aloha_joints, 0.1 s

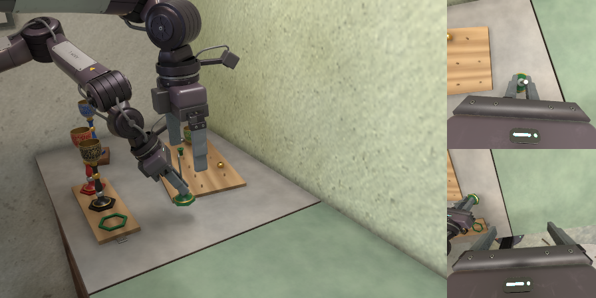R joints 147 28 -144 87 -75 49 132, 527 -265 1111, 0 0 -100, 0 -100 0, 110. L joints 103 11 -111 90 -57 -15 -27, 581 -43 913, 50 -15 -86, -28 -96 0, 16. Torso joints 687. Base. Camera 320 -886 1406, 37 83 -42, 90 -43 -6
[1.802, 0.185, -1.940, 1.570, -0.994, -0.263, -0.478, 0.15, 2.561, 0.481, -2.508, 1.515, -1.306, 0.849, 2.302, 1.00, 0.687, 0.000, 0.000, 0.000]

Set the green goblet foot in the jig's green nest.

[1.822, 0.190, -1.920, 1.732, -1.142, -0.341, -0.172, 0.11, 2.560, 0.482, -2.508, 1.516, -1.305, 0.848, 2.303, 1.00, 0.688, 0.000, 0.000, 0.000]
